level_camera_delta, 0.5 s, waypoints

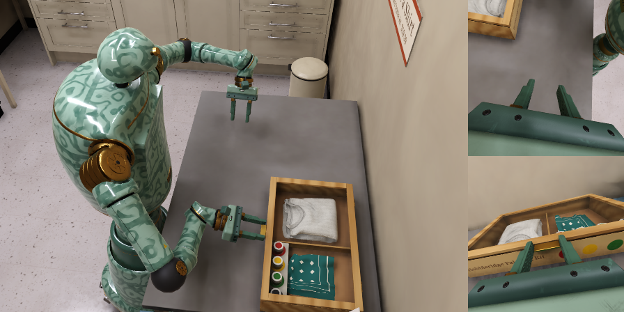R 76 1178 802, 97 21 -12, -12 -1 -99, 50. L 11 1085 1241, -10 85 -52, -98 0 20, 45. Base. Camera 1261, -1 72 69, 100 1 0

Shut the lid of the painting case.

R497502500500500502490 L499500500 B500500500
